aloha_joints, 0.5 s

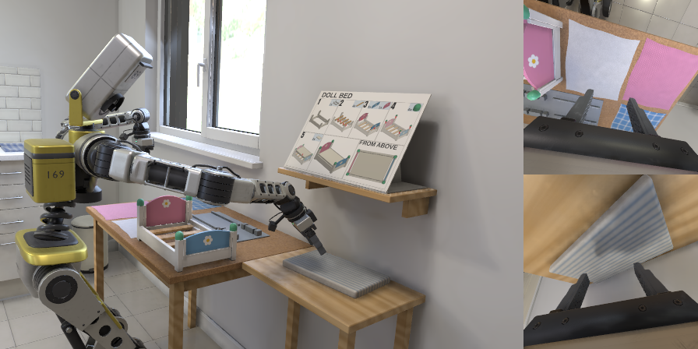R joints 78 57 -89 74 -122 54 -128, 613 -446 98, 53 -24 -81, 40 92 -1, 80. L joints 110 79 -92 124 -81 99 -133, 348 320 242, 9 0 -100, -1 100 0, 60. Torso joints 365. Base. Camera -316 -1362 547, 60 78 -18, 80 -60 6
[1.912, 1.377, -1.600, 2.166, -1.406, 1.724, -2.329, 0.55, 1.365, 0.992, -1.561, 1.285, -2.129, 0.947, -2.227, 0.72, 0.365, 0.000, 0.000, 0.000]

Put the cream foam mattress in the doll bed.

[1.912, 1.377, -1.600, 2.166, -1.405, 1.725, -2.329, 0.55, 1.310, 0.828, -1.541, 0.895, -1.999, 0.801, -2.466, 0.72, 0.365, 0.000, 0.000, 0.000]
